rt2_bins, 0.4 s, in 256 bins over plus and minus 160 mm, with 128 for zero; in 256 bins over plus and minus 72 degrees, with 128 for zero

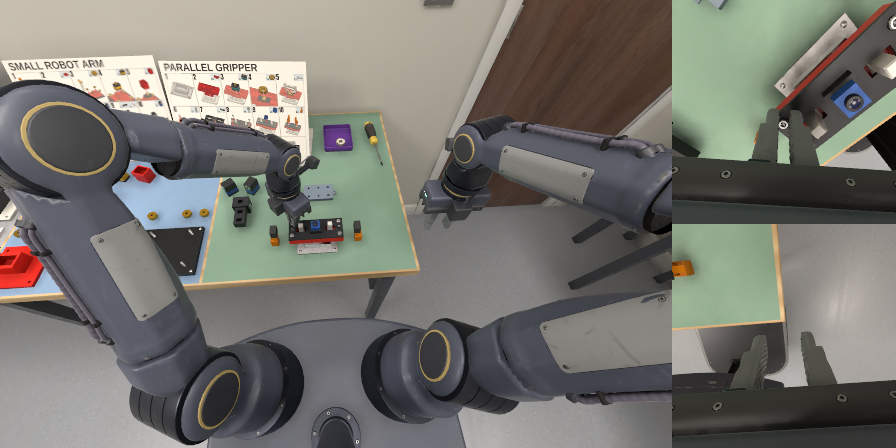R 337 -249 172, 0 0 -100, 0 -100 0, 32. L 429 78 78, 0 0 -100, -78 -63 0, 9. Base. Head -4 58. Camera 41 -6 671, 53 -4 -85, -7 -100 0

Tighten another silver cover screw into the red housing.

0 128 128 128 128 128 128 182 127 128 128 128 128 116 210 128 128 128 128 128
